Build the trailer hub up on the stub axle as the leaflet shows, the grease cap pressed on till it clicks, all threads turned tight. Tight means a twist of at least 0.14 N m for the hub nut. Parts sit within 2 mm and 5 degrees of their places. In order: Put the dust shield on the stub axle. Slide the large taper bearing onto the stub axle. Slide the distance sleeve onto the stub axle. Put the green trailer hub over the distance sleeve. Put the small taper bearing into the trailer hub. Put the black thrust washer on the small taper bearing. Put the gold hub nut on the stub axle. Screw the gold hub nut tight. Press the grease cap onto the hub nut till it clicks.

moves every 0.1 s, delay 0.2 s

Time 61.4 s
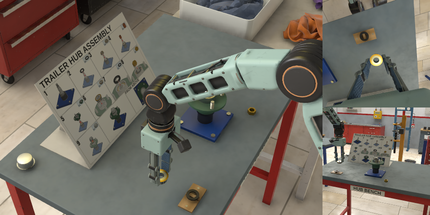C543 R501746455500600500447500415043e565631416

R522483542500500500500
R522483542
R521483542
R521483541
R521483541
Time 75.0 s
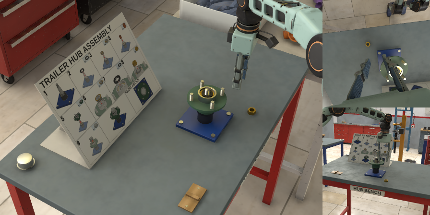C543 R564730530500600500462500407044e591646447

R521538506500493499500
R512537503500494499500
R505530502501496500500
R502522500501497500500
R500511500
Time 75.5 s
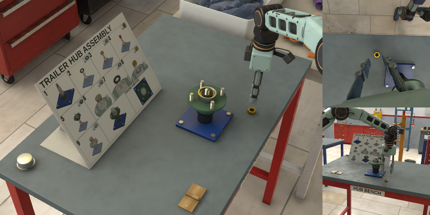C543 R576749533500600500475500403044e598650452

hold
R500500500
hold
R500501500
R499506499
R498511498
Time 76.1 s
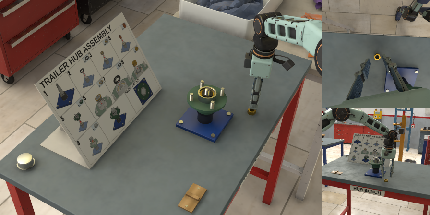C543 R577753533500600501477501403044e598651453

R498516498499500500500
R499517499
R499515500
R500510499
R500506499
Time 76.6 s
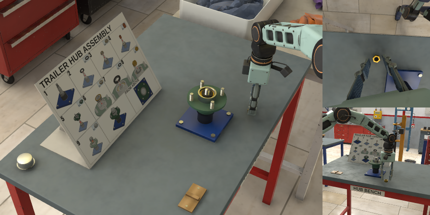C543 R576760532500600500477500403044e597654455

hold
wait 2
R500499500500500500460
R500499500500500500460
R500500500500500500460
R500500500500500500464
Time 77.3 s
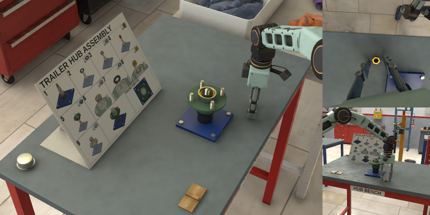C543 R576762532500600500477500403044e597655455

hold
hold
hold
hold
R500489500500499500500
R500477500500497500500
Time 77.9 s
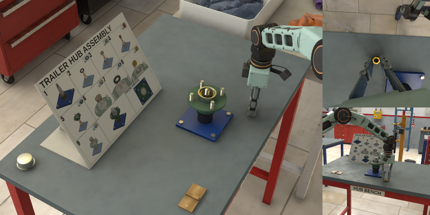C543 R576762532500600500477500403024e597655455

R499471500500491500500
R499472500500485500500
R498472499500482499500
R496471499500482500500
R493473498500482500500
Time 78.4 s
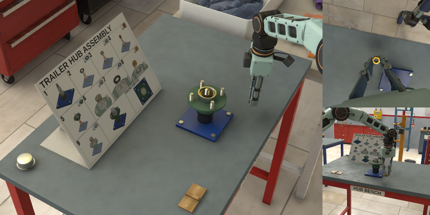C543 R575750532500600500493500400024e598651452

R490475497499482500500
R485476496500482500500
R482479495500482500500
R479482495500482499500
R477484495500482500500
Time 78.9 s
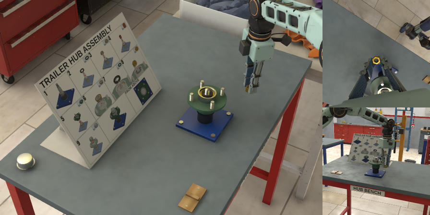C543 R570735530500600500528500404024e598646449

R476487494500482500500
R474489494500482500500
R474490493499481500500
R473491493500481500500
R474491493500482500500
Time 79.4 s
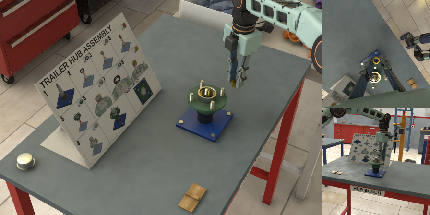C543 R557728527500600500559500419024e594646448

R473491493500482500500
R474493494500483500500
R475495494500483500500
R478499494500485500500
R483504496500489500500
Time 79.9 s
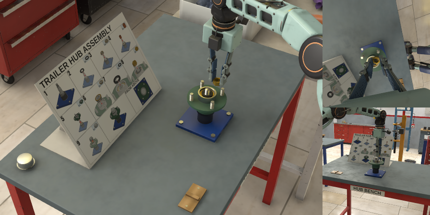C543 R542723524501600500583500444024e588648448

R490504498500494501500
hold
hold
R500500500500500500500
R500501500
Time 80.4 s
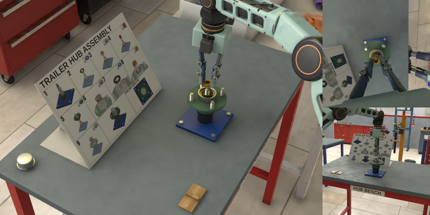C543 R536724523500600500590500456024e584650449

R501503500
R501506499
R501508499
R500507500
R500506500
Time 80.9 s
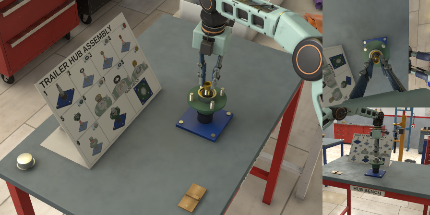C543 R536726522500600500590500456024e585650449

R500506500
R500505500
R500505499
R500504499
R500503499
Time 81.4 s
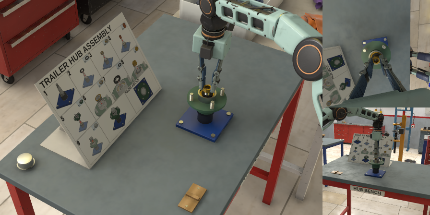C543 R536729522500600500590500456024e585650449

hold
hold
R499501499499508500500
R499502499499519500500e499502501
R499502499500533500500
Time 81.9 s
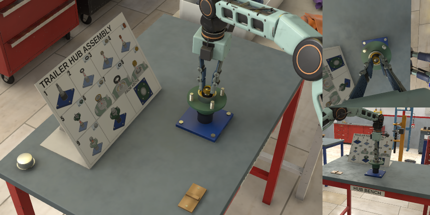C543 R536730523500600500589500455024e585650449

R499502499500546500500
R499502499499551500500
R499501499499553500500
R499501499500553500500
R499501499500553500500
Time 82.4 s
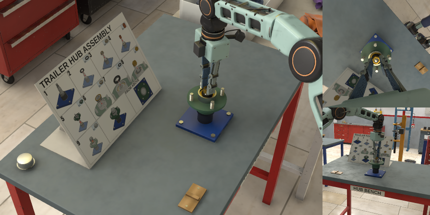C543 R536730523500600500535500406024e583650448

R499501499500552500500
R499501499500552500500
R499501499500552500500
R499501499500553500500
R499501499500552501500
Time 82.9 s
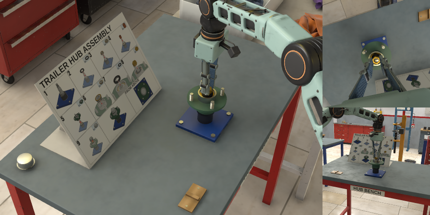C543 R536730522501600500439500421024e578649446

R499501499500552501500
R499501499500553500500
R499501499500553500500
R499501499500553500500
R499501499500552500500
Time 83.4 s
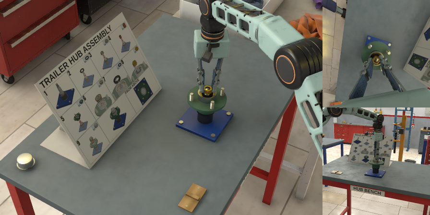C543 R536730522501600500400501509024e573648444

R499501499500552501500
R499501499500552501500
R499501499500553500500
R499500499500552500500
R499500499500552500500e495501498
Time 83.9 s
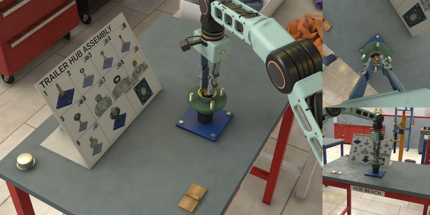C543 R536730522500600500454500589024e569649442

R499500499500550500500
R499500499500530500500
R499500499500511500500
hold
hold
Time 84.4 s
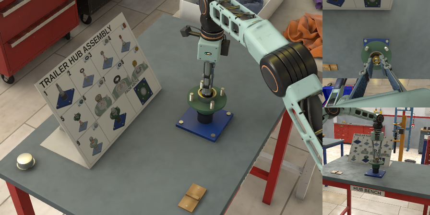C543 R536730523501600500528500596024e565650440

R499500499500499500510
hold
hold
hold
R501500500500496500500
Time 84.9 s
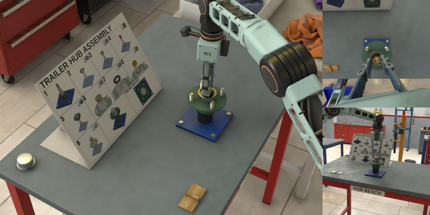C543 R536730522501600500529500596033e565650440

R501500500500478500500
R500500500500458500500
R500500500500449500500
R500500500500446500500
R500500500500446500500
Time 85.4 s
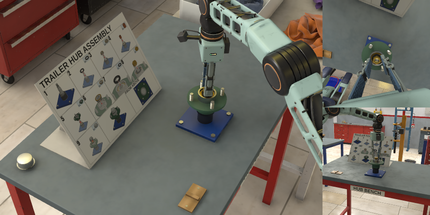C543 R536730522500600500486500599034e567649441

R501500500500447500500
R500500500500448500500
R500500500500448500500
R500500501500447499500
R500500500500446499500
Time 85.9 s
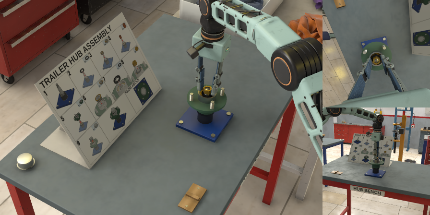C543 R536730522500600500409500541034e571648442

R500500500499447500500
R501500500499447500500
R501500500500448500500
R500500500500447500500
R500500500500447500500
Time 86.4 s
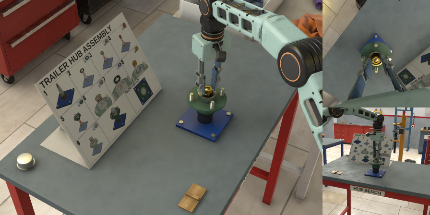C543 R536730522500600500417500445034e576649445

R500501500500447500500
R500500500500447500500
R500500500500447500500
R500500500500447500500
R500501500500448499500
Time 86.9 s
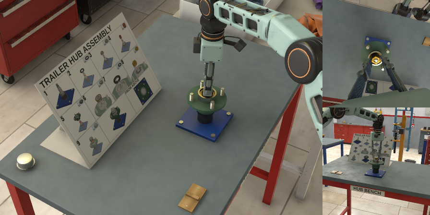C543 R536730522500600500503500400034e580649447

R500500500500447500500
R500500500500447500500e511504506
R501500500500448500500
R500500500500447500500
R500500500500447500500
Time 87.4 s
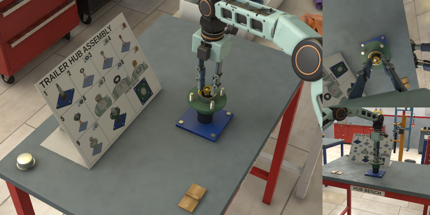C543 R536730522500600500586500448034e585650450

R500500500500451500500
R500500500500470500500
R500500500500489500500
hold
hold
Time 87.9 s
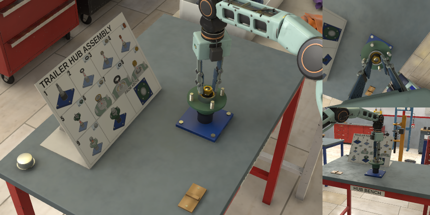C543 R536730522500600500597500523034e588652452

R499500500500501500479
hold
R500500500
hold
hold
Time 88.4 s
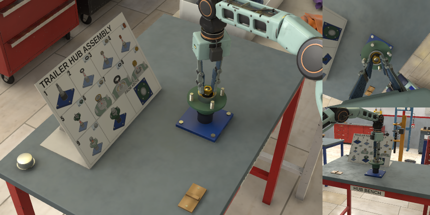C543 R536730522501600500597499523024e588652452

hold
R500500500500501500500
R500500500500508500500
R500501500500518500500
R500501500500532500500
R500501500500544500500
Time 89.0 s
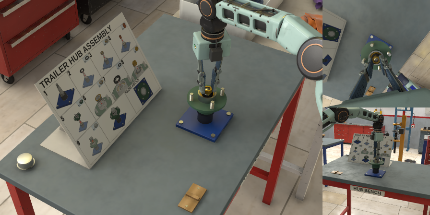C543 R536730522500600500598500518024e588652452

R500501500500550500500
R500500500500552500500
R500500500500551500500
R500500500500552500500
R500500500500552500500
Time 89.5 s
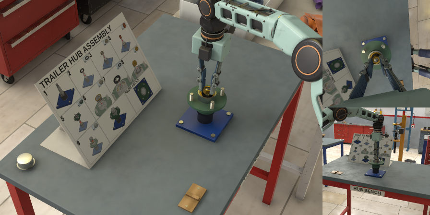C543 R536730522500600500581499442024e584651450

R500500499500552500500
R500500499500551500500
R500500499500552500500
R500500499500552500500
R500500499500551500500
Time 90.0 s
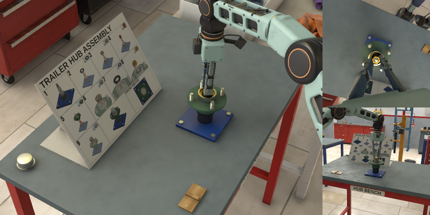C543 R536730523500600500497500400024e580649447

R500500498500551500500
R500500498500552500500
R500500498500551500500
R500500498500551500500e495498497
R500500498500551500500
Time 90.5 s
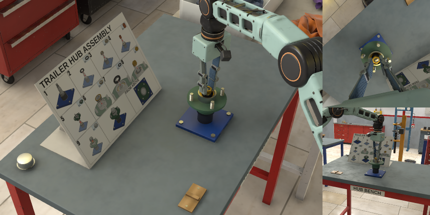C543 R536731523500600500415500447024e576649445

R499500498500552500500
R499500498500551500500
R499499498500552500500
R499499498500552500500
R498499498500551500500
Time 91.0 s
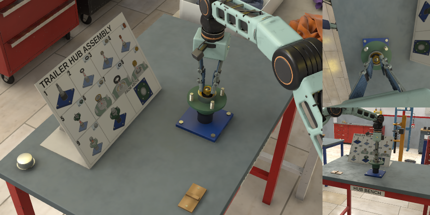C543 R537731523500600500409500541024e572649443

R498499498500551500500
R498499498500552500500
R498499498500551501500
R498499498500548501500
R498499499500529500500
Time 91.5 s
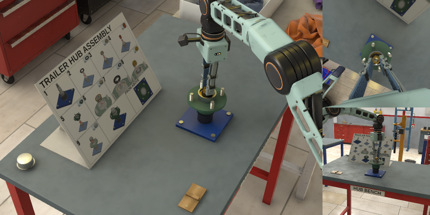C543 R537731523501600500483500599024e567649441

R498499499500510500500
hold
hold
R498499499500500500510
hold
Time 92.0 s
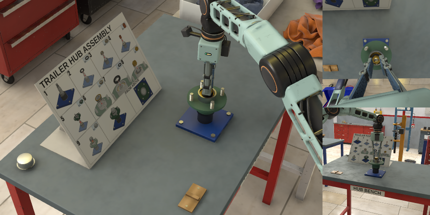C543 R537731522501600500529500596024e565650440

hold
R500500500500499500500
R500500500500487500500
R500500500500466500500
R500500500500452500500
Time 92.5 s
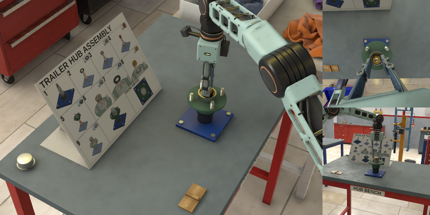C543 R536730522501600500529500596034e565650440

R500500500500448500500
R501500500500447500500
R500500500500446500500
R500500500500447500500
R500500500500447500500
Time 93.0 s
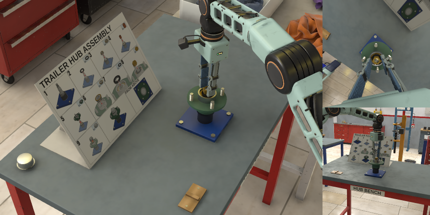C543 R536730522500600500449500586034e569649441

R500500500500448500500
R500500500500447499500
R500500500500447499500
R500500501499447500500
R500500501499447500500
